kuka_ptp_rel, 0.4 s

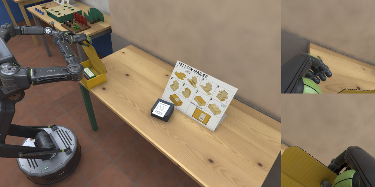R joints 80 21 -72 110 17 -93 73, 572 -22 1090, 52 -1 -85, 85 0 52, 1, tips 15 39 124, 21 52 125, 4 58 123, -12 53 122, -28 57 109. L joints 68 68 -77 100 112 -13 43, 573 218 1026, 21 -90 -38, -97 -22 0, 41, tips 15 -19 124, 21 -75 125, 4 -75 125, -12 -76 122, -27 -78 110. Torso joints 413. Base. Camera 65 -1256 1808, 46 56 -69, 78 -63 0

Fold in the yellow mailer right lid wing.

R: PTP_REL {A1 -0.30, A2 0.15, A3 0.23, A4 3.09, A5 -0.10, A6 -2.80, A7 0.63}
R: GRIP(0.0)
R: SET_index({index_x -0.2, index_y -0.7, index_z -1.0})
R: SET_little({little_x 1.1, little_y 0.1, little_z 0.2})
L: GRIP(41.3)
